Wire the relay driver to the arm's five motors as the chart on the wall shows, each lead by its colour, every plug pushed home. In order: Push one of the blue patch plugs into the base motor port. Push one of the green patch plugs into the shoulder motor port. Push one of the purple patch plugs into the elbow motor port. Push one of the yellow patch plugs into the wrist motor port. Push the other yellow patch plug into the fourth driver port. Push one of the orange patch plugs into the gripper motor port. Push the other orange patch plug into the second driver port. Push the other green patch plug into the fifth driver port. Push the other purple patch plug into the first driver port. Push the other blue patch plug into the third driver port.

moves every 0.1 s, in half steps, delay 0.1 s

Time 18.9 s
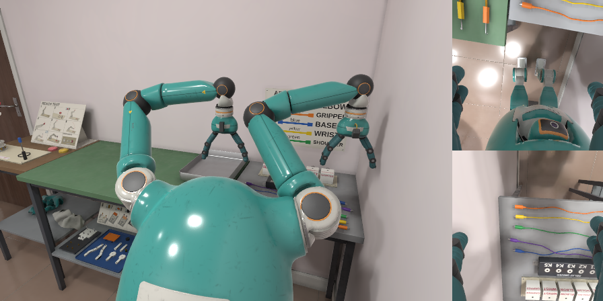C521 R596587449501600500403501525126t500425646i512574647m488574647e524551449 L498590471501600500597499475126t500575645i512426647m488426647e424546479

hold
R500494500e504508509 L500494500e504506507
R500480498502500500500e511514520 L500480498502500500500e508510517
R500462498e518510524 L500462498e511502518
R500448498502500500500e522498521 L499448496e514490513
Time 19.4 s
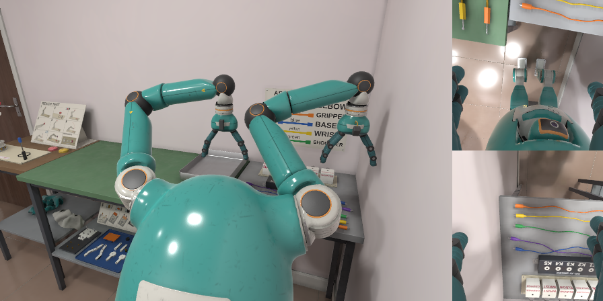C521 R595582449501600501403501525126t500425646i512574647m488574647e526552452 L497585471501600501597499475126t500575645i512426647m488426647e426547482

R499440496e524488515 L499440496502500500500e514480507
R499444496502500500500e520480505 L500446498e510474500
R500456498e512474497 L500456498e505474497
R500462500e504466491 L500462498e505474495
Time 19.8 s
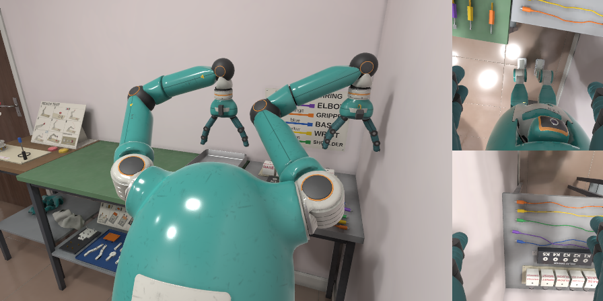C521 R595571448502600502403501525126t500425646i512574647m488574647e529549454 L497574470501600502597499475126t500575645i512426647m488426647e428542482

R500458500e500458484 L500458500e502468491
R500464502e500460482 L500464502e503474489
R501478504498500500500e498472484 L501478504498500500500e504488493
R502496508496500501500e499484486 L501498506496500501500e503502495
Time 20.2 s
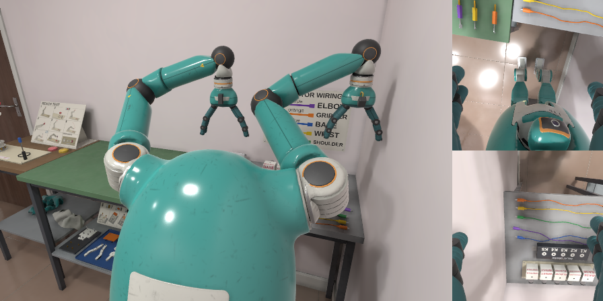C521 R595563448501600502403501525126t500425646i512574647m488574647e529541450 L497566470501600502597499475126t500575645i512426647m488426647e429537480

R501504506 L501506506e502510500
R500506502 L501506504e502506501
hold
hold
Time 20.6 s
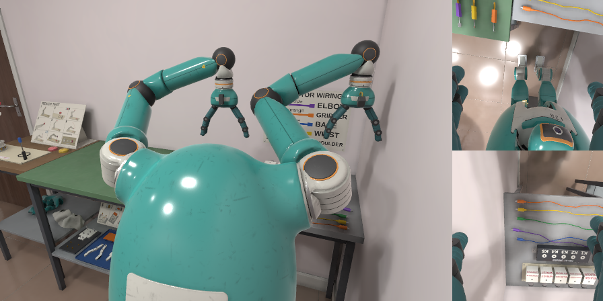C521 R596565449501600500403501525126t500425646i512574647m488574647e529541450 L498568471501600500597499475126t500575645i512426647m488426647e429538480

hold
B500501504
B501503514
B502506527
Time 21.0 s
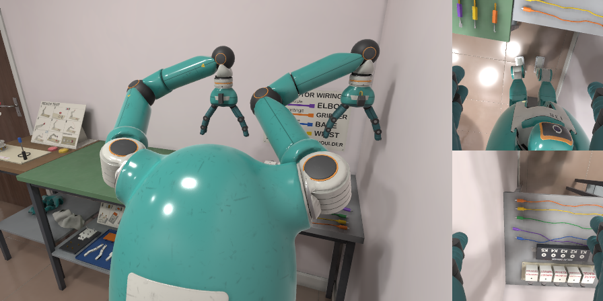C521 R594564451501600501403501524126t500425646i512574647m488574647e527540450 L496567471501600501597499476126t500575645i512426647m488426647e427538479

B502510539
B503513550
B503515559
B504516567
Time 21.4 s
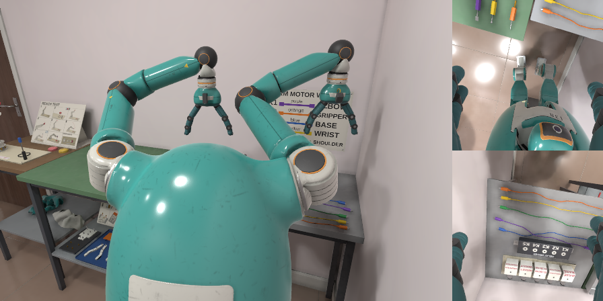C521 R578564467501600501400501509126t500425646i512574647m488574647e512540457 L478567474501600501600499490126t500575645i512426647m488426647e408538472

B504517573
B504519577
B504519578
R498498499 B504519576
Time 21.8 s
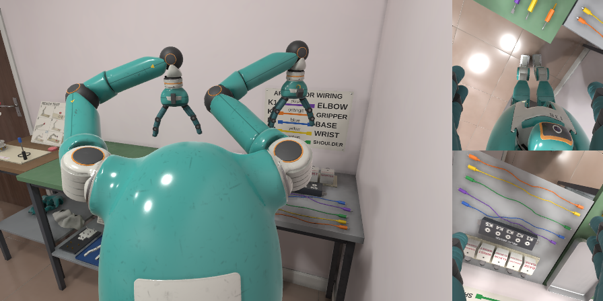C521 R548564489501600501401501487126t500425646i512574647m488574647e487540464 L449567472501600501599499513126t500575645i512426647m488426647e382538455

B504518573
B503517568
B503515562
B503512553
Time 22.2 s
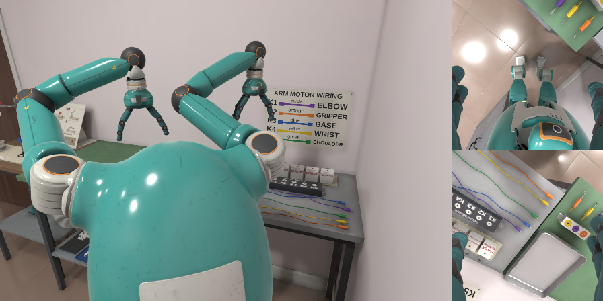C521 R518564501501600501406501467126t500425646i512574647m488574647e463540464 L424567465501600501594499533126t500575645i512426647m488426647e362538434

B503510542
B502507530
B501504517
hold
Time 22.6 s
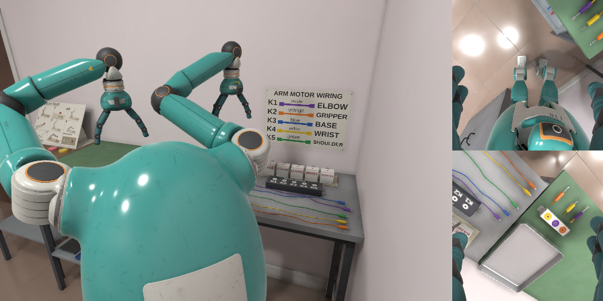C521 R503564505501600501409501458126t500425646i512574647m488574647e451540463 L413567460501600501591499542126t500575645i512426647m488426647e355538423

hold
hold
hold
hold
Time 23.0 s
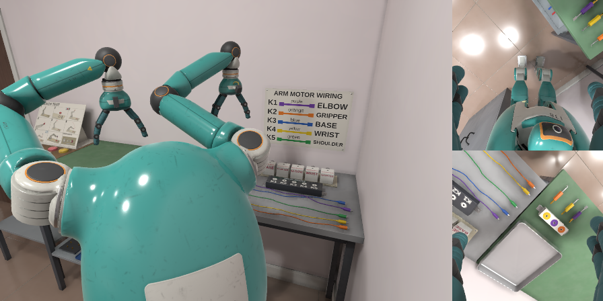C521 R503564505500600501409501458126t500425646i512574647m488574647e452540463 L414567460501600501591499542126t500575645i512426647m488426647e355538423

hold
hold
hold
R502502500
R506504499500500498500
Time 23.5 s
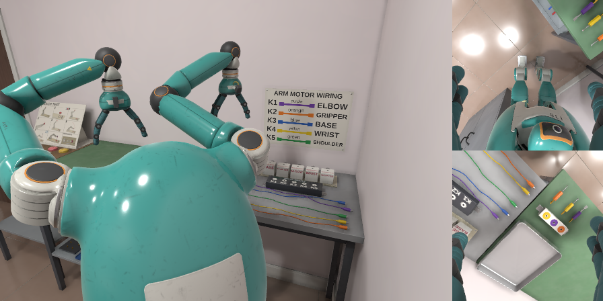C521 R503564505500600501409501458126t500425646i512574647m488574647e451540463 L414567460501600501591499542126t500575645i512426647m488426647e355538423

R514508499497502495500
R522512497496502491500e500502502
R532516494495502487500e500502500
R539520490494504485500e501506504
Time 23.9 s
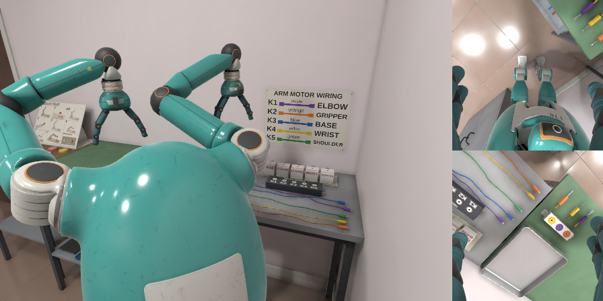C521 R507566504505600499409504459126t500425646i512574647m488574647e452541463 L414567460501600501591499542126t500575645i512426647m488426647e355538423

R549524488491504482500e502510508
R556526484488504476500e500512508
R563524478485502473500e501510506
R569524473483500471500e502512508
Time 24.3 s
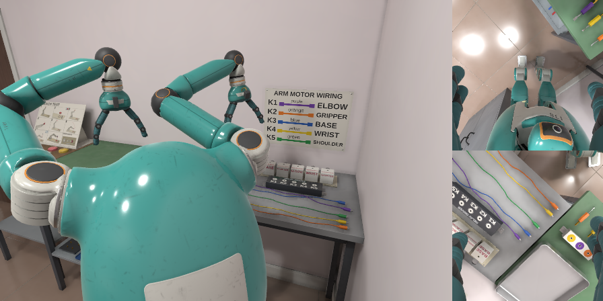C521 R518571501520598491409515461126t500425646i512574647m488574647e452543465 L414567460501600501591499542126t500575645i512426647m488426647e355538423

R577520469480498470500e502512508
R582522464475498465500e501520512
R585514461473494463500e500518510
R587510458468490462500e503522512
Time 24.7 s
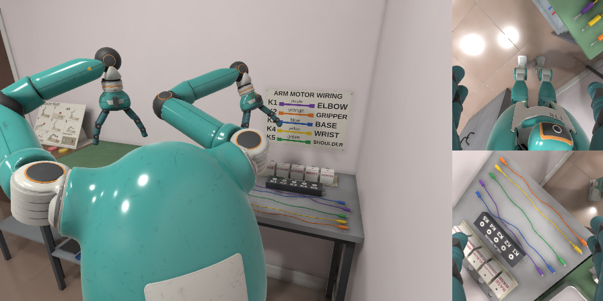C521 R538576493545586475416531455126t500425646i512574647m488574647e452546467 L414567460501600501591499542126t500575645i512426647m488426647e355538423

R588500456464488462500e502522510
R588494456458484461500e502522510
R587488460452480462500e503526514
R585480467448474463500e503528514
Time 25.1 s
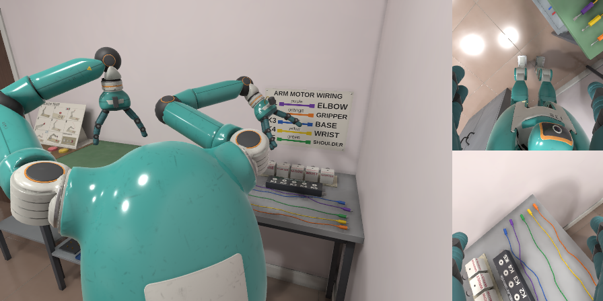C521 R558574483569560459432535436126t500425646i512574647m488574647e453551470 L414567460501600501591499542126t500575645i512426647m488426647e355538423

R581474476442470467500e503530512
R577470485435466471500e505532513
R574470498427462472500e508534515
R569474514421460478500e509538518
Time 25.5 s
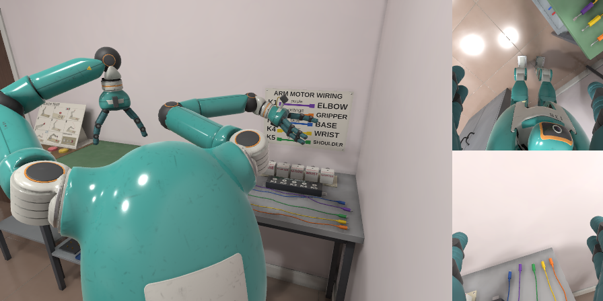C521 R575567480589522459456511411126t500425646i512574647m488574647e455557473 L414567460501600501591499542126t500575645i512426647m488426647e355538423

R564480527416460484500e513540521
R559492537413462490500e516542523
R551506541411464497500e520544522
R547520542412470501500e522544523
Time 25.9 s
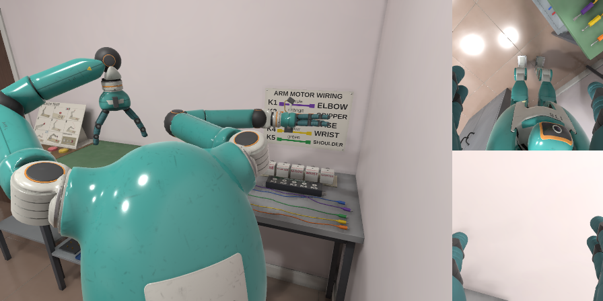C521 R587564487597497478478462410126t500425646i512574647m488574647e457562477 L414567460501600501591499542126t500575645i512426647m488426647e355538423

R544534537413474507500e526544522
R542548529415478513500e528544522
R541558517414482517500
R539570507415486523500
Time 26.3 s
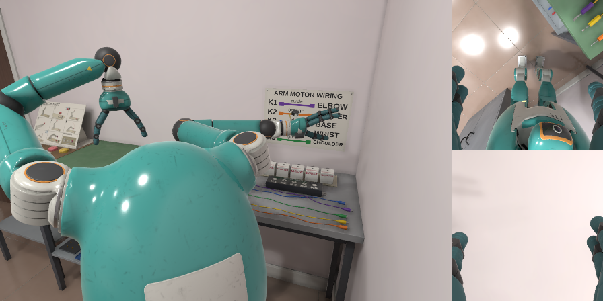C521 R597574495600497501498410457126t500425646i512574647m488574647e465574483 L414567460501600501591499542126t500575645i512426647m488426647e355538423

R538580495416488529500e536536522
R534590486416490537500e538538522
R527596477419492547500e543528523
R515592478428490553500e543512524
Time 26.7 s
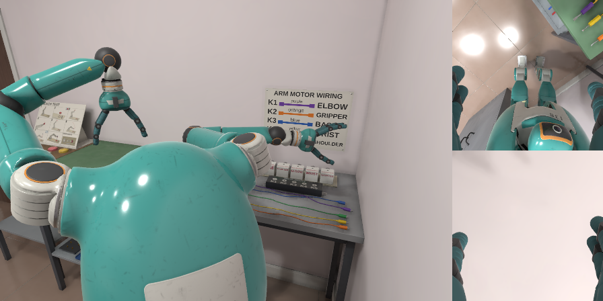C521 R605593493597525502524405518126t500425646i512574647m488574647e473581488 L414567460501600501591499542126t500575645i512426647m488426647e355538423

R504582484440488556500e543498524
R491570496452484555500e541488523
R483554506462482555500e538478522
R475542516470478553500e538476520
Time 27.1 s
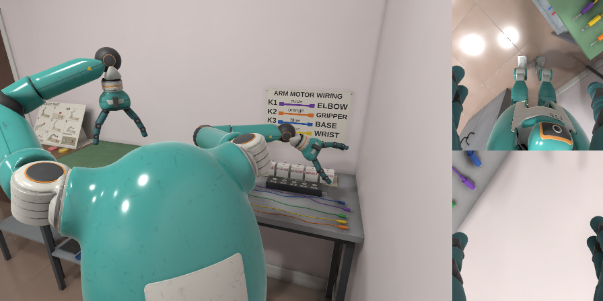C521 R603610491580560495552435555126t500425646i512574647m488574647e482579493 L414567460501600501591499542126t500575645i512426647m488426647e355538423

R468532522477476551500e537472518
R465522525483476549500e535470516
R463512524487476547500e536468514
R463504524488474544500e534470512
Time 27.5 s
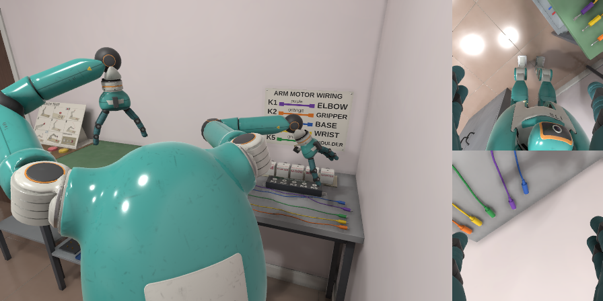C521 R595615496555584496559465573126t500425646i512574647m488574647e489574496 L414567460501600501591499542126t500575645i512426647m488426647e355538423

R462500522492474541500e533472510
R464494519493476539500e531474509
R465490515496478534500e529474507
R468486512497478532500e526478506
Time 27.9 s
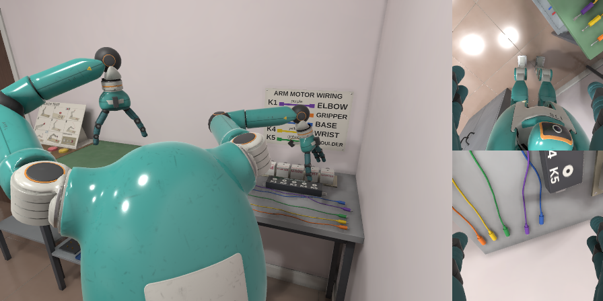C521 R587615500530595499551485585126t500425646i512574647m488574647e495568498 L414567460501600501591499542126t500575645i512426647m488426647e355538423

R469484510497480530500e524480504
R473484509498482525500e521480503
R475486506499484523500e517484502
R478486503500488518500e517488502
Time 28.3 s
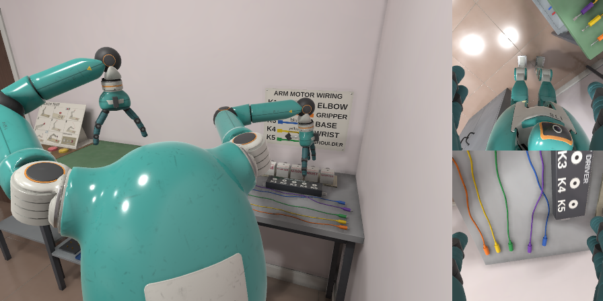C521 R581612501514599499542495591126t500425646i512574647m488574647e499565499 L414567460501600501591499542126t500575645i512426647m488426647e355538423

R483486504500490516500e515488502
R486488503499490515500e513492501
R490490500500492510500e511494502
R492494500501496506500
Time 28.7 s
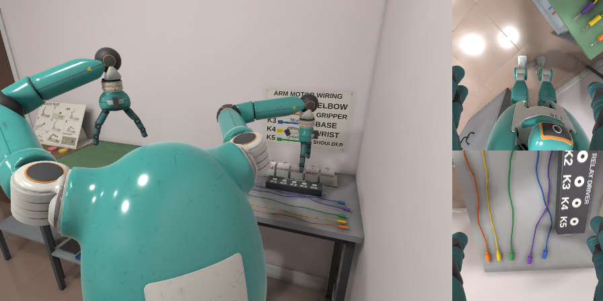C521 R577609502502600500534499594126t500425646i512574647m488574647e502562499 L414567460500600501591499542126t500575645i512426647m488426647e355537423

hold
R498498500500500502500
hold
hold
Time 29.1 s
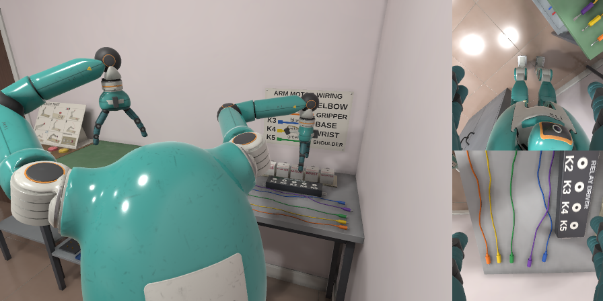C521 R576609502500600500533500594126t500425646i512574647m488574647e502562499 L414567460501600501591499542126t500575645i512426647m488426647e355538423

R522510499500504500500t500506500i500494500m500494500 L475500490e481486472
R545522497500506500500t500512500i500488500m500488500 L447500478e461474440
R558528494500508500500t500511500i500489500m500489500 L425500465e448468412
R560528492500508500500t500510499i500489499m500489499 L413500457e446480406
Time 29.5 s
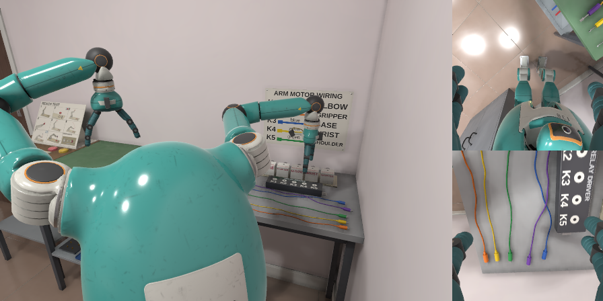C521 R582612501500600500536500593114t500434646i512565647m488565647e507563500 L406567457500600501591499542126t500575645i512426647m488426647e351535417

R560530494500508498500t500507500i500489500m500489500 L405500455e447500410
R559530496500508498500t500506500i500489500m500489500 L405498457e452512415
R561530495500508500500t500505500i500488500m500488500 L406498459
R562528493502508500500t500506500i500489500m500489500 L412500462
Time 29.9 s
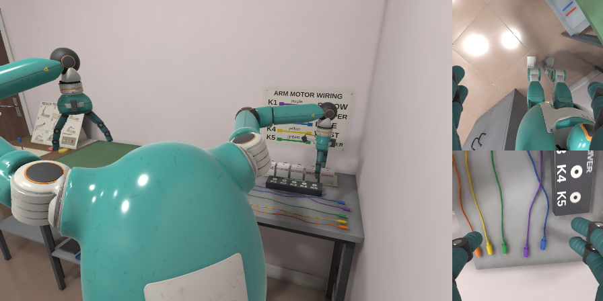C521 R597619500500600499543501590090t500443646i512550647m488550647e523567500 L384567446501600502591498542126t500575645i512426647m488426647e337535393

R560530494502508500500t500507500i500489500m500489500 L430500468
R559530496502508500500t500508500i500488500m500488500 L449500475
R561530495500508498500t500509500i500488500m500488500 L472500486
R560532494500508498500t500509500i500488500m500488500
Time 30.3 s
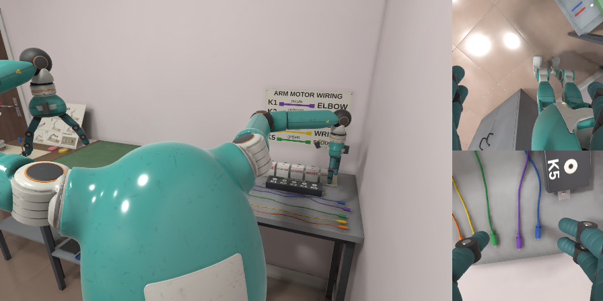C521 R610625499500600499548501588068t500452646i512537647m488537647e535570498 L372567441501600502591499542126t500575645i512426647m488426647e334537383

R552538495500506500500t500509500i500488500m500488500
R547546497502506500500t500509500i500488500m500488500
R532554496t500511500i500489500m500489500
R518560498500502498500t500512500i500494500m500494500
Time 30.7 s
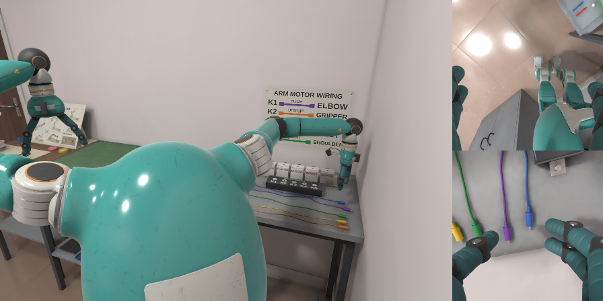C521 R620635498499600500551500586043t500463646i512523647m488523647e545575494 L372567441500600501591499542126t500575645i512426647m488426647e334537383

R506560499t500512500i500496500m500496500
R500552500t500513500
R498530500t500507498i500493498m500493498
Rt500503500i500499500m500499500
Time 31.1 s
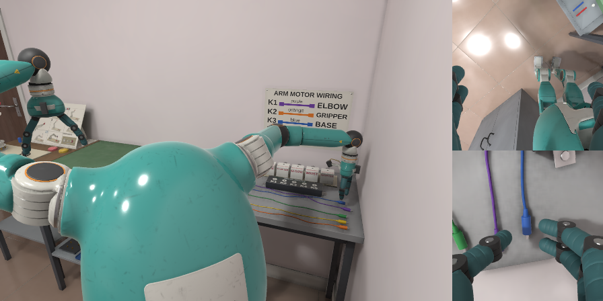C521 R621645498500600499552501586026t500476646i512520647m488520647e546580493 L372567441500600501591499542126t500575645i512426647m488426647e334537383

Rt500502500
hold
R500502500t500502500e500492500
R498516499
R493530498502500500500
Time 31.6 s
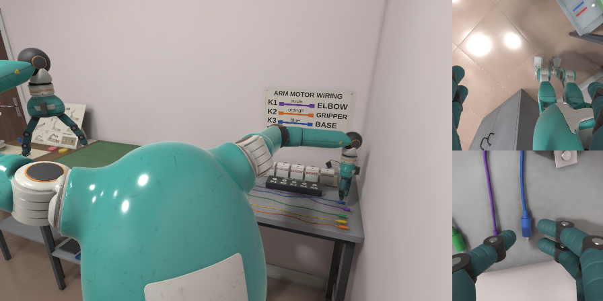C521 R620646498500600500552500586022t500479646i512518647m488518647e546580493 L372567441500600501591499542126t500575645i512426647m488426647e334537383

R493534498
R498526500
R500518502 L500500500
R500514500
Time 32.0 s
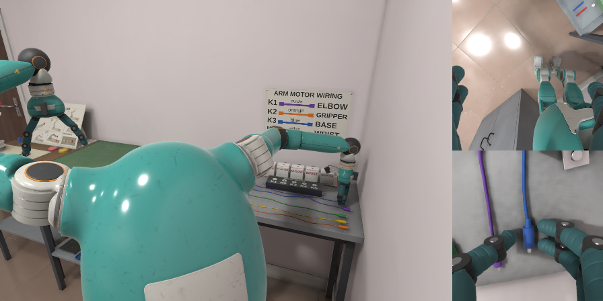C521 R620652498500600500552500586022t500479646i512518647m488518647e545583493 L372567441500600501591499542126t500575645i512426647m488426647e334537383

R500508500
hold
R500506500
Ri500501500m500501500
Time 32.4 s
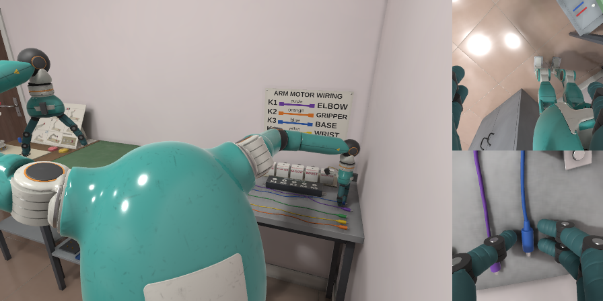C521 R620653498501600500552499586022t500480645i512519646m488519646e545584493 L372567441500600501591499542126t500575645i512426647m488426647e334537383

hold
R500500500
R500496500
hold
R501498498
R501504498
R500510500
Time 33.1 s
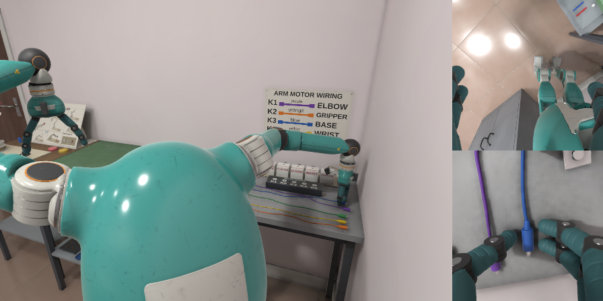C521 R620652497500600500552500586022t500480645i512519647m488519646e546584493 L372567441500600501591499542126t500575645i512426647m488426647e334537383

R500510500
hold
hold
hold
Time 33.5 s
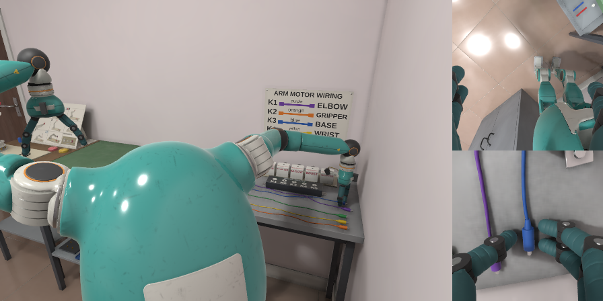C521 R620653497501600500552499586022t500480645i512519646m488519646e546584493 L372567441500600501591499542126t500575645i512426647m488426647e334537383

Rt500504500i500495500m500496500
hold
Rt500505500m500496500
R499508502500500502500t500504500i500495500m500496500
Rt500504500i500496500m500496500
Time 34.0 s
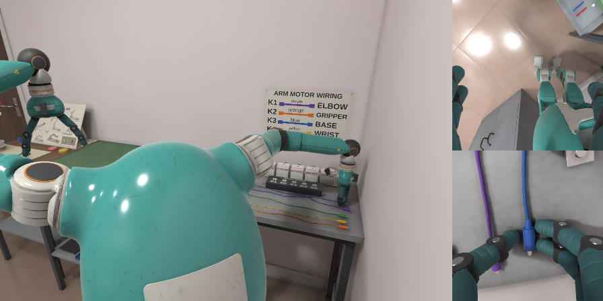C521 R620653497500600500552500586015t500483645i512515646m488516646e546584493 L372567441500600501591499542126t500575645i512426647m488426647e334537383

Rt500504500i500496500m500496500
Rt500504500i500496500m500496500
Rt500502500i500495500m500496500
Rt500504498i500497499m500498499
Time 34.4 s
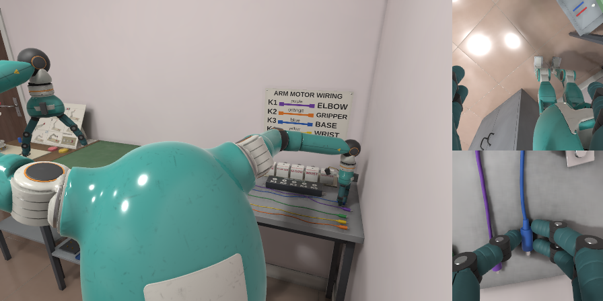C521 R620653497500600500552500586010t500485646i512511647m488512646e546584493 L372567441500600501591499542126t500575645i512426647m488426647e334537383

Rt500514494i500491496m500491496
Rt500522488i500485492m500485492
Rt500524487i500483491m500483492
Ri500482491
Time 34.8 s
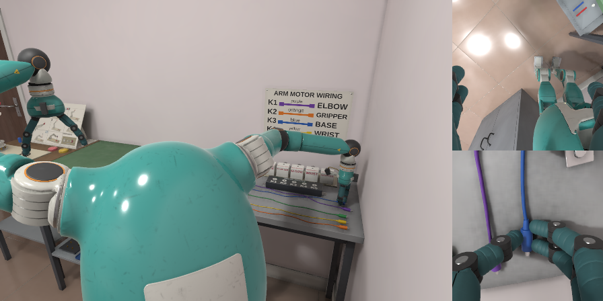C521 R620653497500600500552500586005t500488644i512510646m488511645e546584493 L372567441500600501591499542126t500575645i512426647m488426647e334537383

Rt500522489i500483492
hold
hold
R499478502502500500500
R493448504505500497500
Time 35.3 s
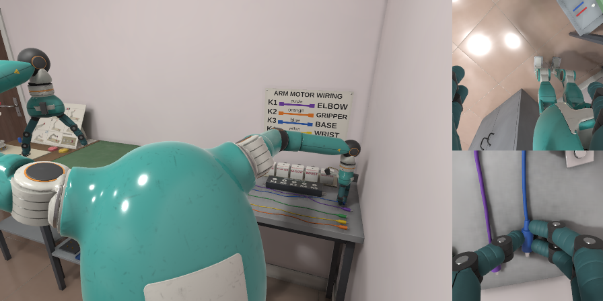C521 R620653497500600500552500586005t500488644i512510646m488510645e545583493 L372567441500600501591499542126t500575645i512426647m488426647e334537383

R474428512514496490500t500519491i500484493m500485494
R449426527521492487500t500514494i500488495m500488496
R429436538525486486500t500515493i500487494m500487495e404448530
R418452545525482484500t500518491i500485493m500485493e399456523
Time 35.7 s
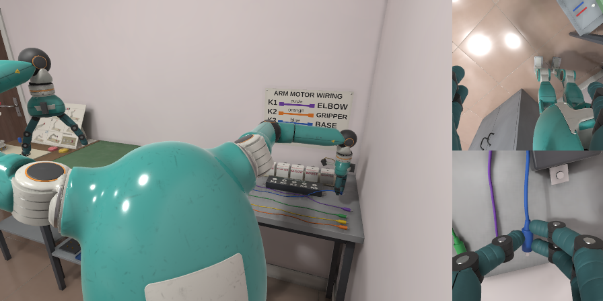C521 R613638502507599513548485587005t500488644i512510646m488511646e531573498 L372567441500600501591499542126t500575645i512426647m488426647e334537383

R417462547523480486500t500521489i500483492m500484492
R421468546520478489500t500515493i500487495m500488495
R435482537515482494500i500488495
R453496528510488498500
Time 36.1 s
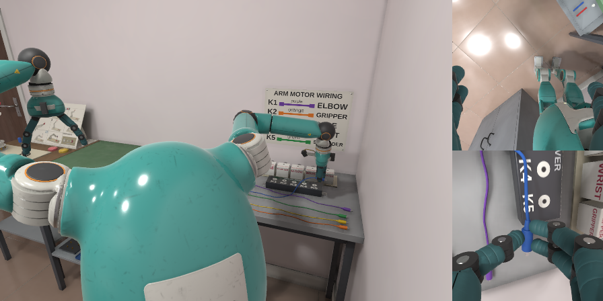C521 R595630512514594531532466589005t500488644i512510646m488510646e512568500 L372567441500600501591499542126t500575645i512426647m488426647e334537383

R477502516
hold
R500500500500500502500
hold
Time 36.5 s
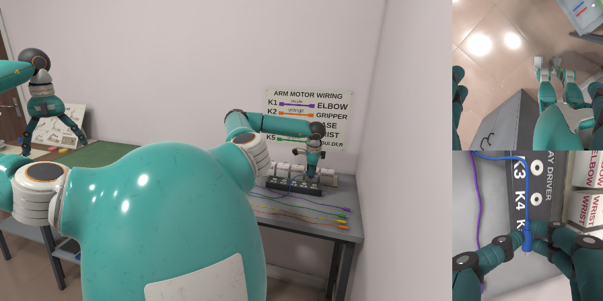C521 R591630515513593534529464589005t500488644i512510646m488511646e509568500 L372567441500600501591499542126t500575645i512426647m488426647e334537383

R500504500
R500520500500498500500
R500538500500494498500
R500548500500494498500
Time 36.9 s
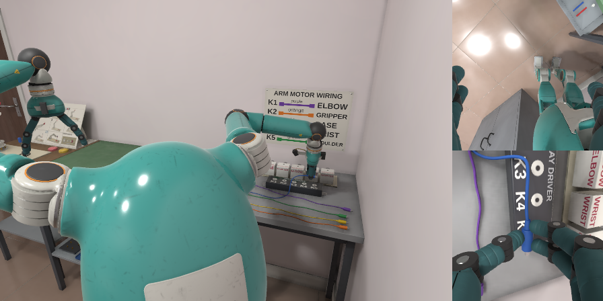C521 R591633515512593534528464589005t500488644i512510646m488511646e510570500 L372567441500600501591499542126t500575645i512426647m488426647e334537383

R500550500500496498500
R500540500
R500528500e502510500
R500520498
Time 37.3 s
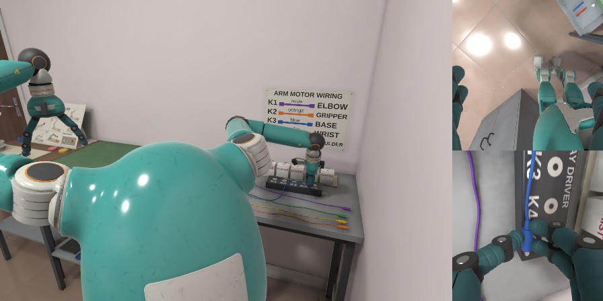C521 R591642515512593534525464590005t500488644i512510646m488511646e510575500 L372567441500600501591499542126t500575645i512426647m488426647e334537383

R500514500
R500508500
R498504500
Rt500517492i500485493m500486493
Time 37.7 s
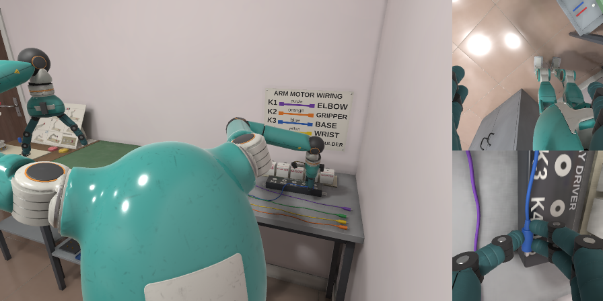C521 R591644515512593534525464590005t500488644i512510646m488511646e510576500 L372567441500600501591499542126t500575645i512426647m488426647e334537383

Rt500519491i500483492m500484492
Rt500518491i500484493
Rt500513494i500488495m500489495
Rt500510496i500491496m500491496
R500506502t500507497i500493497m500493497
